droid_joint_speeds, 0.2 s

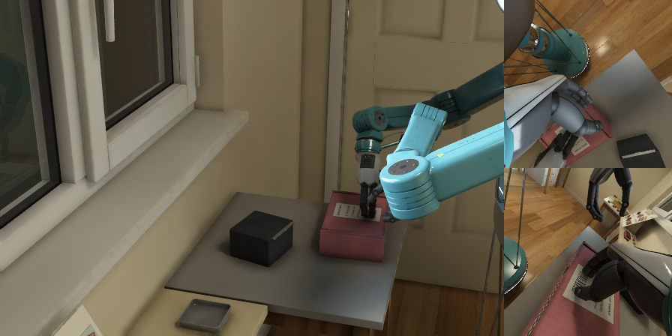R joints 53 27 -58 94 77 -71 -38, 439 -45 83, -8 0 -100, 1 100 0, 32, tips 15 24 124, 21 70 125, 4 70 125. L joints 75 32 -83 132 57 -100 -80, 401 115 167, 77 4 -64, 63 7 77, 40, tips 15 -19 124, 21 -74 125, 4 -74 125. Torso joints 268. Base. Camera 255 1615 890, 26 -88 -39, -96 -28 0

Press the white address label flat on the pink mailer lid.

[0.00, 0.00, 0.00, 0.00, 0.00, 0.00, 0.00, 0.67, 0.000, 0.000, 0.000, 0.000, 0.000, 0.000, 0.000, 0.000, 0.000, 0.00, 0.08, 0.02, 0.04, 0.02, 0.02, -0.04, 0.58, 0.000, 0.000, 0.000, 0.000, 0.000, 0.000, 0.000, 0.000, 0.000, 0.000, 0.000, 0.000, 0.00]
